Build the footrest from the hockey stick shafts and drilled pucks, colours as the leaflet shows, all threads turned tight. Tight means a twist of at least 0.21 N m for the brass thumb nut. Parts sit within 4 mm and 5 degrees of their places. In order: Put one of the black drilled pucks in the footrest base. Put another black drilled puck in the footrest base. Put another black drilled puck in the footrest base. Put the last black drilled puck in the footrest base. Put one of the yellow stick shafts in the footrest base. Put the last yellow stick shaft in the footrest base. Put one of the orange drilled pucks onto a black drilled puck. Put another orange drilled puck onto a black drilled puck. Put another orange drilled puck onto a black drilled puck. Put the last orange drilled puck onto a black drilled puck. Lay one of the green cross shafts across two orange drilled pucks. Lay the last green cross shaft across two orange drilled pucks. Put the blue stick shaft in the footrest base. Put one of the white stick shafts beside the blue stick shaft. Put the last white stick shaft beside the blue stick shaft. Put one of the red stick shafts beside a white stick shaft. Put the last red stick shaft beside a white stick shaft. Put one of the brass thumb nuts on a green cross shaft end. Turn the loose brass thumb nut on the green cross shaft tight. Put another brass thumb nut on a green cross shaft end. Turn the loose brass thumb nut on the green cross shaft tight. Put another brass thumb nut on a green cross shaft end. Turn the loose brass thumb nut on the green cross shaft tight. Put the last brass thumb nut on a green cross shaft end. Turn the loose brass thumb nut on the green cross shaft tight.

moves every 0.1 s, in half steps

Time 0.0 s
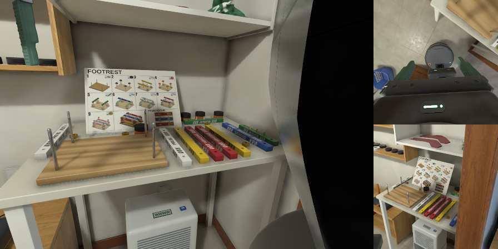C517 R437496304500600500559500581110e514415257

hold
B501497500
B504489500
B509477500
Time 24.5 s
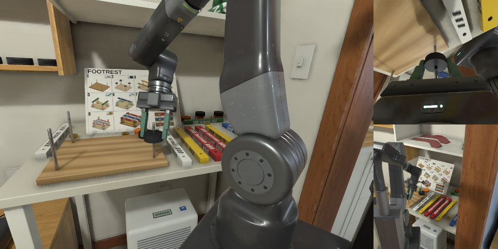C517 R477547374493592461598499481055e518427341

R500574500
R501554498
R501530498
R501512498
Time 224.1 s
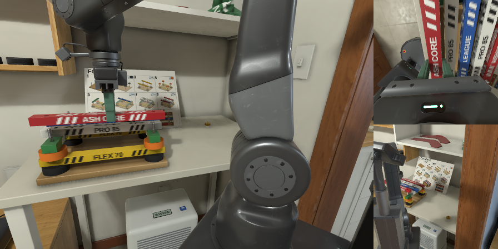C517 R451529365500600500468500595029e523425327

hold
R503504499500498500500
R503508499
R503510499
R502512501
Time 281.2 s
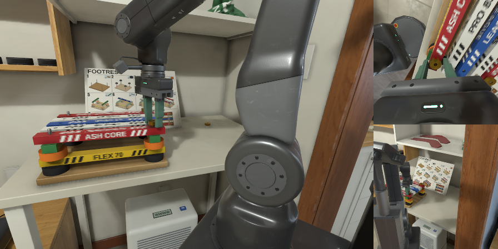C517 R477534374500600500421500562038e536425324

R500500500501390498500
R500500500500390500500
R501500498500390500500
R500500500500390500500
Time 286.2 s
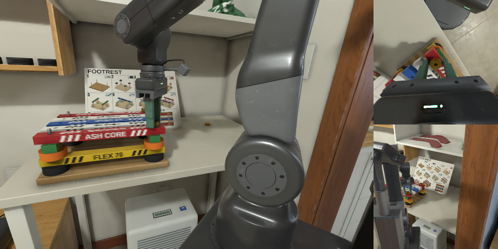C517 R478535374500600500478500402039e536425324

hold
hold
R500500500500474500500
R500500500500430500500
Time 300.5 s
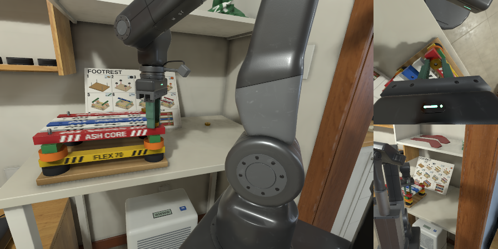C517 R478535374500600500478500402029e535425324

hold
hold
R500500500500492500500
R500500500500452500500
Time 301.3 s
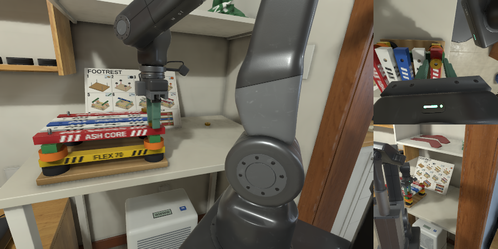C517 R477535374500600500554500416038e535425324

R501500498500388500500
R501500498500388500500
R500500500500388500500
R502500501500388500500
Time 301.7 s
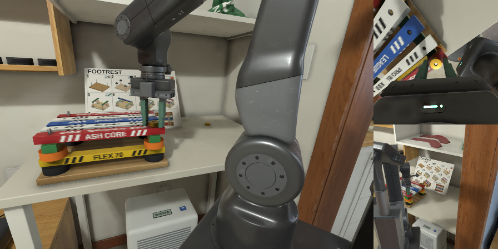C517 R477535374500600500599500485038e535425324

R502500501500388500500
R500500500501388498500
R500500500501388498500
R500500500500388500500
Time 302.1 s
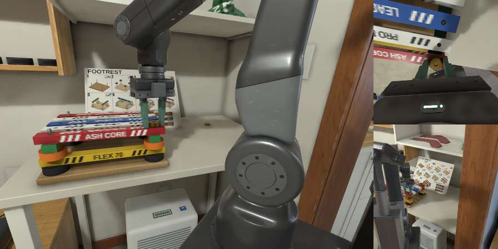C517 R478535374500600500576500565038e535425324

R500498500500388500500
R500498500500388500500
R500500500500388500500
R500500500500388500500
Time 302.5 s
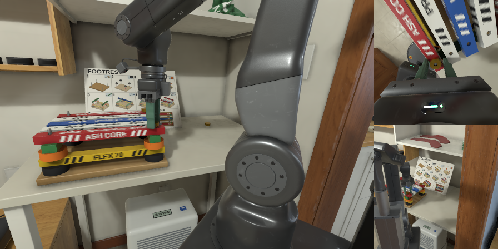C517 R477535374500600500501500600038e535425324

R501500498500388500500
R501500498500388500500
R500500500500388500500
R500500500500388500500
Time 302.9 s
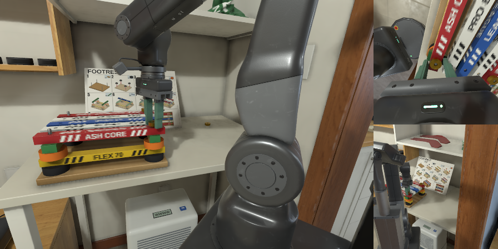C517 R478535374500600500425500566038e535425324

R500500500500396500500
R500500500500434500500
hold
hold
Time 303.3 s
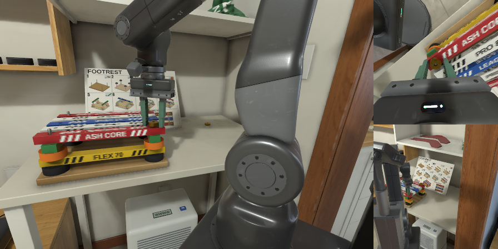C517 R477535374500600500402500521038e535425324

hold
R500498500502500501462
hold
R501500498500500500500
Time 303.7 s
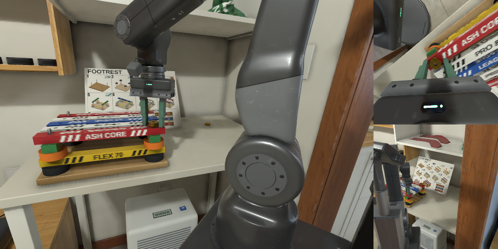C517 R477535374500600500402500521032e535425324

hold
R500500500
hold
R500500500500526500500
R500500500500570500500
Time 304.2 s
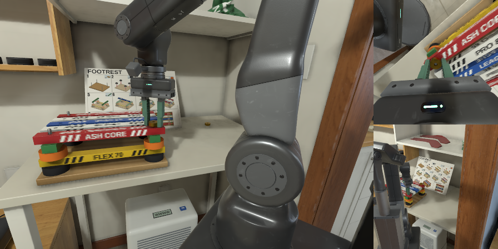C517 R478535374500600500404500529029e536425324

R500500500500598500500
R500500500500606500500
R500500500500608500500
R500500500500610500500
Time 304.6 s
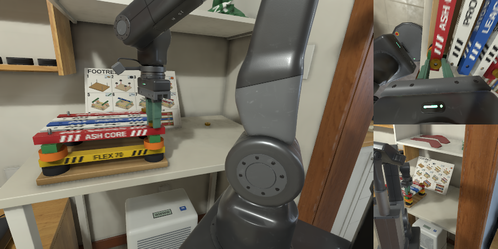C517 R478535374500600500452500588028e535425324

R500500500500610500500
R500500500500608500500
R500500500500608500500
R500500500500610500500
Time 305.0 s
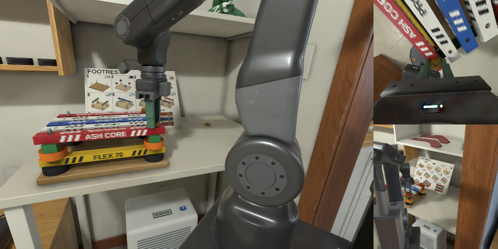C517 R478535374500600500533500594028e535425324

R500500500500610500500
R500500500500608500500
R500500500500608500500
R500500500500608500500
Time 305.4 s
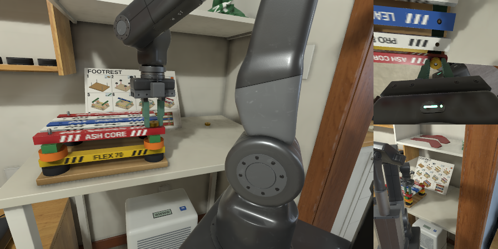C517 R478535374500600500592500539028e535425324

R500500500502608501500
R500500500502610501500
R500500500500610500500
R500500500500610500500
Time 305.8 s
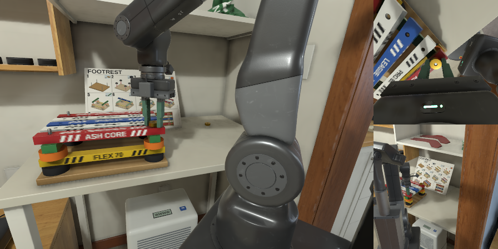C517 R478535374500600500591500459028e535425324

R500500500500610500500
R500500500500610500500
R500500500500586500500
R500500500500540500500
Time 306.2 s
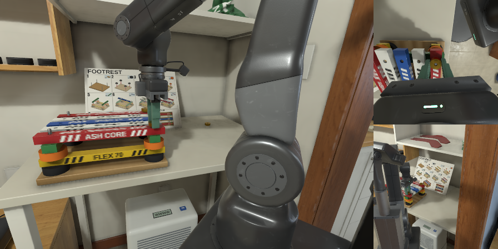C517 R478535374500600500537500407027e535425324

hold
hold
R500500500500540500500
R500500500502572501500
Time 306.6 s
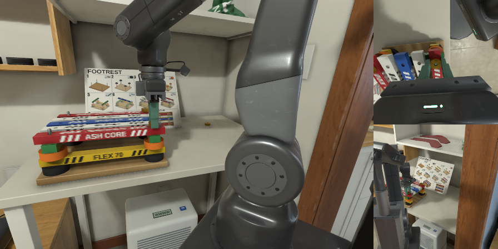C517 R478535374500600500523500403027e535425324

R500500500502554501500
R500500500500522500500
hold
hold
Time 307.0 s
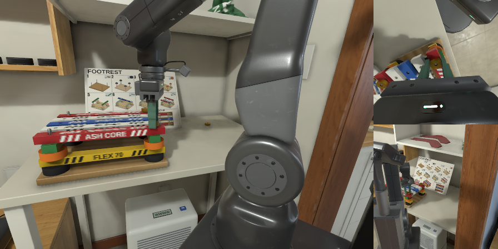C517 R477535374500600500500500400028e535425324

R500500500500502500518
hold
hold
hold
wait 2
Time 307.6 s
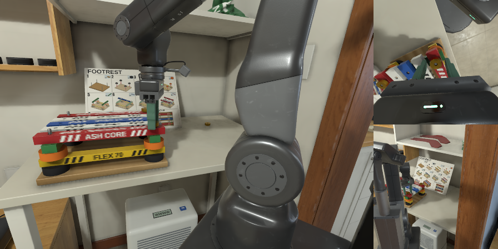C517 R477535374500600500499500400046e535425324

R500484500
R500454500
R511448516500488500500
R528472545500464500500
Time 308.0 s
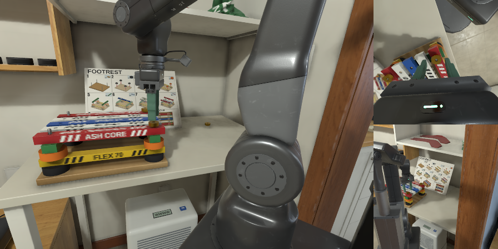C517 R478528375500600500503500400046e539425322

R539496571500446500500
R544510585500436500500
R548516591500432500500
R550518591501430498500
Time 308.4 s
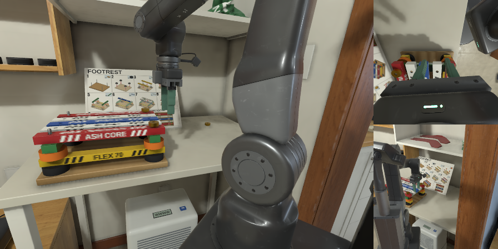C517 R487529393499600500547500412046e533425327

R549518589501430498500
R549518589503430499500
R550520590503432499500
R550518590501432498500
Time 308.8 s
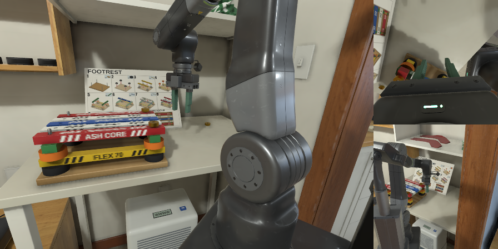C517 R498533413500600500585500447046e526426339

R549518589500430500500
R549518589500430500500
R549518589503430499500
R549518589503430499500
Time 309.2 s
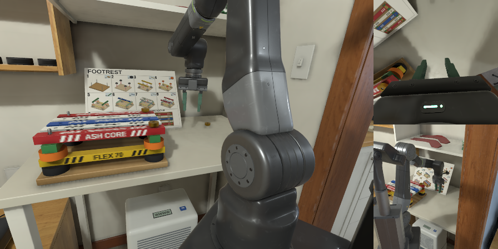C517 R508537433499600499600501497046e523430355

R549518589501432498500
R549518589501432498500
R549518589502432501500
R549516587502432501500
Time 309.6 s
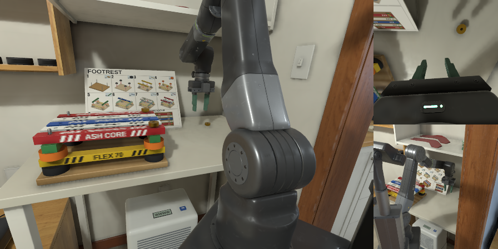C517 R519541453499600499588501548046e523437372

R548516584503432499500
R547516584503432499500
R541514572501440498500
R530510552500456500500
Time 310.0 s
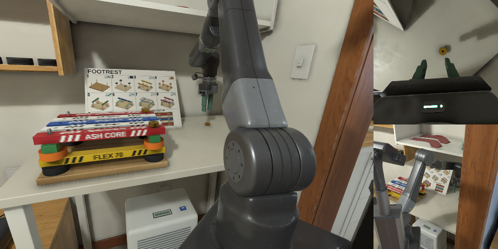C517 R529545471500600499554501584046e526446388

R518504530502474501500
R508500512
R504498502503498499500
R501498498
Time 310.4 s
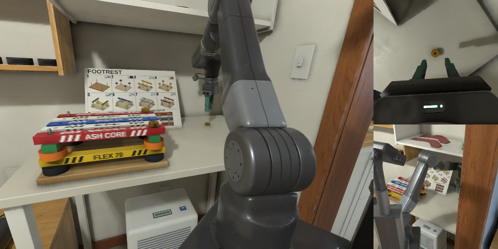C517 R531545476500600500544500590046e527449391

R499498497500500500500
hold
hold
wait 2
R501496494
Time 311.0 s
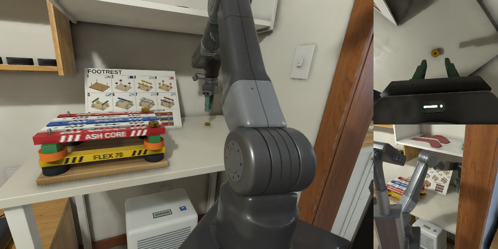C517 R531545476500600500544500590046e526449391

hold
hold
hold
R501530498
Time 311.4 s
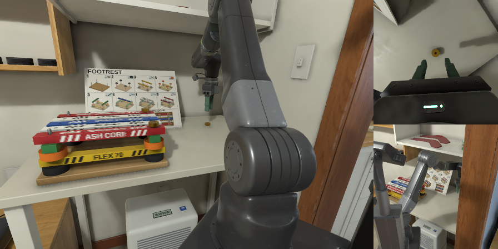C517 R531545476500600500544500590046e527448391

R502560496
R500576496
R499572497
R499556497
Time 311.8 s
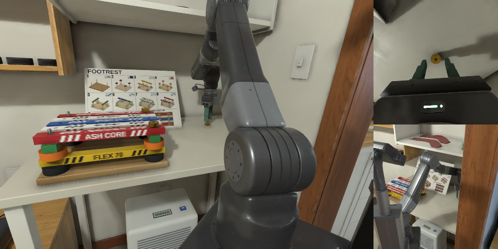C517 R531560475500600500544500590046e526453396

R501534498
R502514496
hold
hold
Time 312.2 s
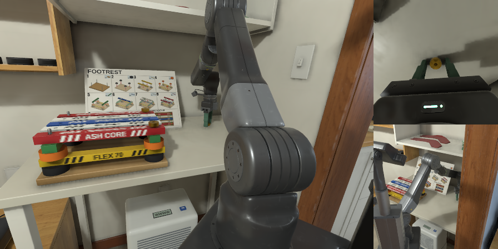C517 R531565475500600500544500590046e526455398

hold
R499498497500500500460
R499498497500500500460
R501498498500500500460
R501498498
hold
R499498497500500500472
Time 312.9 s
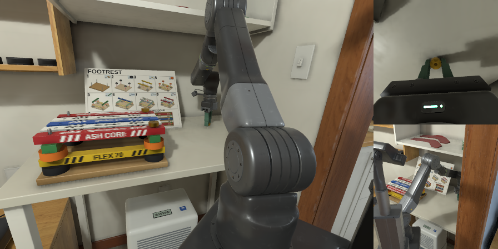C517 R531565475500600500544500590027e525455398

R501496498
R501478498
R501456494500498500500
R493438475500492500500
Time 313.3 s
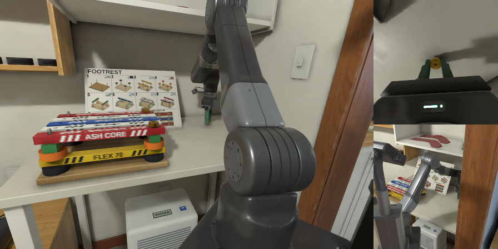C517 R531561475500600500543500590027e526453396

R485434454500484500500
R475446428500472500500
R464464408500462500500
R458472401500458500500
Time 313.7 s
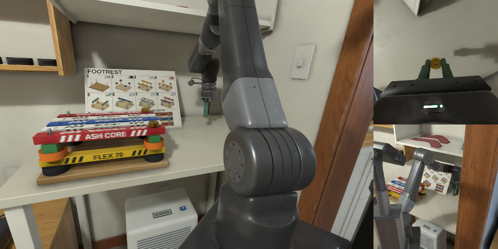C517 R526550461500600500524500597027e525442382

R454472401500456500500
R451472402500454500500
R447472405500454500500
R441470409497454501500
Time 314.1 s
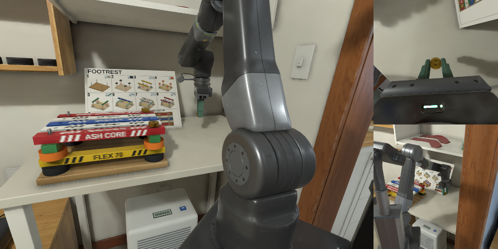C517 R515544440500600501490499599027e523433363

R436470411497452501500
R432470416500452500500
R428468421500450500500
R423468425497450501500
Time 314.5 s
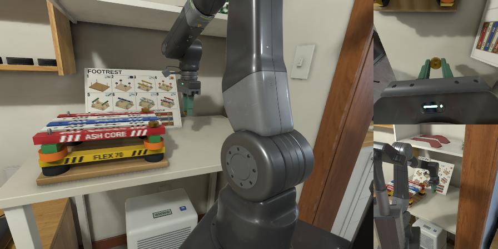C517 R501537421500600501454500589027e523428347

R419470430497450501500
R412470436499448502500
R407472442499448502500
R404478450500448500500
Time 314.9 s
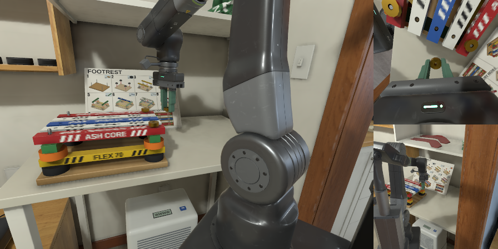C517 R482531406500600500424500564027e523426337

R399486456500448500500
R395492461497448501500
R392496468497450501500
R389496475499452502500
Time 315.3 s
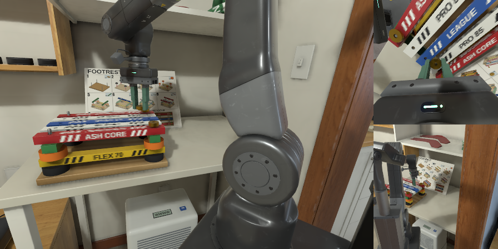C517 R460529397501600500405501530027e516427338

R389496480499452502500
R388498486499452502500
R388498493499454502500
R387498499499456502500
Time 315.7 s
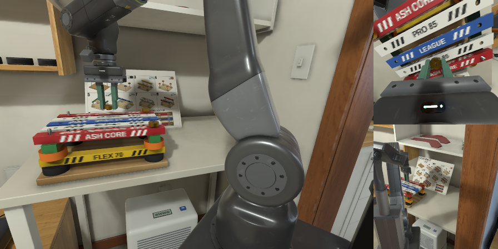C517 R435529394501600500400501494027e501432341

R390498502499456502500
R390498507501458503500
R396500509502462501500
R419500511500470500500
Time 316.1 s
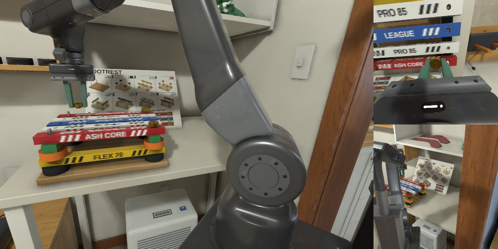C517 R411528395501600500407501463027e484440346

R446500509499478502500
R474498504
hold
hold
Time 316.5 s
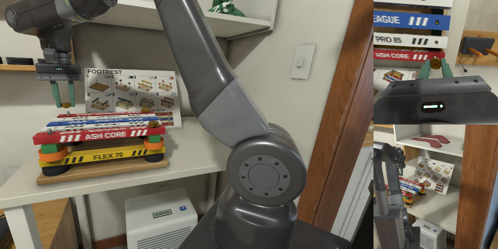C517 R403529396500600500411500454027e478444347

hold
R502498501
hold
R504498502
R503498503
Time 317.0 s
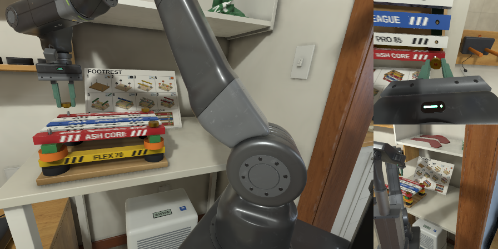C517 R404529396500600500411500454027e478444347

hold
hold
hold
R505502498
R505508498
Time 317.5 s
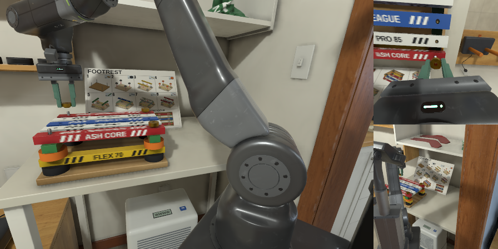C517 R404529396500600500411500454027e478444348

R503512499
R503514499
R503516499
R503516499
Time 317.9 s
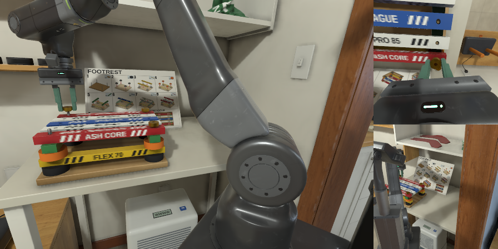C517 R404532396500600500411500454027e478445348

R503510499
hold
R503498499
hold
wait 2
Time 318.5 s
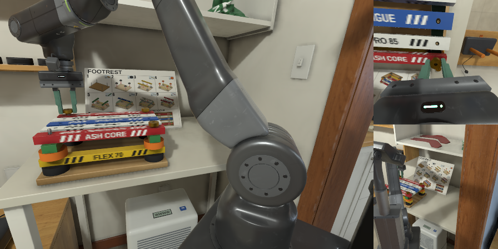C517 R404534396500600500411500454027e477445348

R503498499500548500500
R503498499500598500500
R503498499500614500500
R503498499500614500500
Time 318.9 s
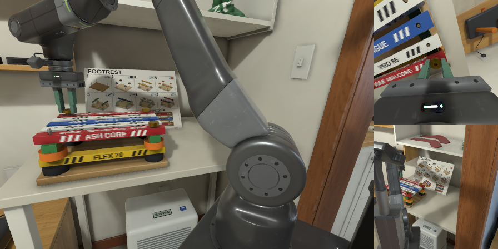C517 R404534396500600500401500511027e477445348

R503498499500616500500
R503498499500616500500
R503498499500616500500
R503498499500616500500
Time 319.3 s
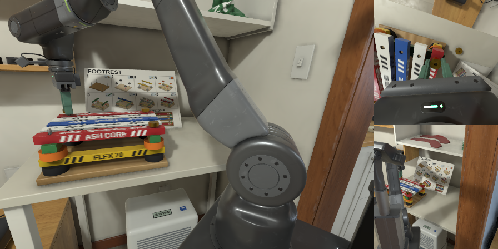C517 R404534396500600500445500584027e477445348

R503498499500616500500
R503498499500616500500
R503498497500616500500
R503498497500616500500
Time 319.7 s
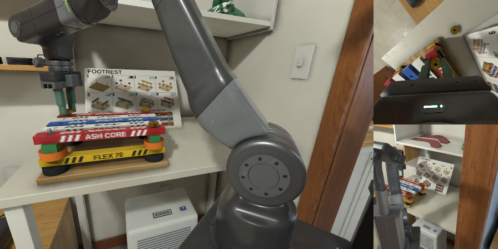C517 R404534396500600500530500595027e477445348

R503498497500616500500
R503498497500616500500
R503498497500616500500
R503498499500616500500
